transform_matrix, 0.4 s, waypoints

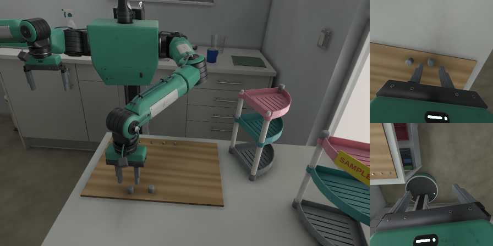R 434 -253 234, 0 0 -100, 0 -100 0, 110. L 767 67 67, 0 0 -100, -14 -99 0, 42. Base. Camera 1355 165 631, -85 10 -52, 9 99 5
right matrix: 1.000 -0.001 -0.002 0.434 -0.001 -1.000 0.001 -0.253 -0.002 -0.001 -1.000 0.234; gripper: 0.110
left matrix: 0.991 -0.136 0.003 0.767 -0.136 -0.991 0.003 0.067 0.002 -0.003 -1.000 0.067; gripper: 0.042
base: 0.000 0.000 0.000

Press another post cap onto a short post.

right matrix: 1.000 0.000 -0.001 0.434 0.000 -1.000 0.000 -0.252 -0.001 0.000 -1.000 0.234
left matrix: 0.992 -0.123 0.010 0.767 -0.123 -0.992 0.002 0.067 0.010 -0.003 -1.000 0.054
